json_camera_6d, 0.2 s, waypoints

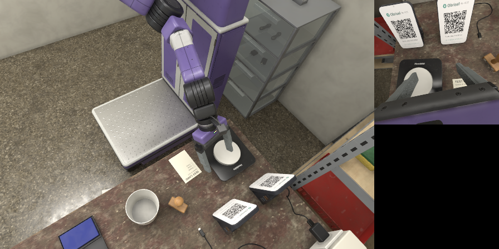R 107 114 788, 28 77 57, -72 56 -40, 102. Camera 823, 8 -51 -85
{"arm": {"position": [0.107, 0.114, 0.788], "rotation": [0.633, 0.295, -0.716, -0.720, 0.564, -0.404], "gripper": 0.102}}

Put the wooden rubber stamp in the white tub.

{"arm": {"position": [0.074, 0.139, 0.758], "rotation": [0.544, 0.359, -0.758, -0.808, 0.466, -0.359], "gripper": 0.100}}
